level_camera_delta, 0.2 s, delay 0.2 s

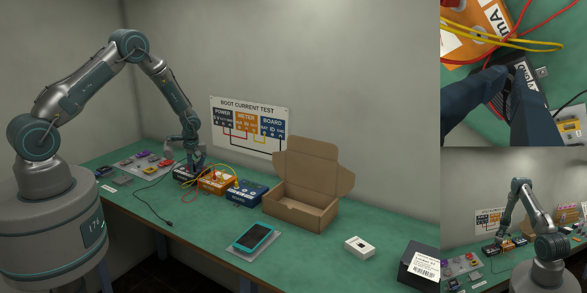R -155 683 1366, -4 98 19, -99 -2 -13, 10. Base. Camera 1606, -2 39 92, 100 6 0

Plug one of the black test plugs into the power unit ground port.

R500514498494500500490 B500500500
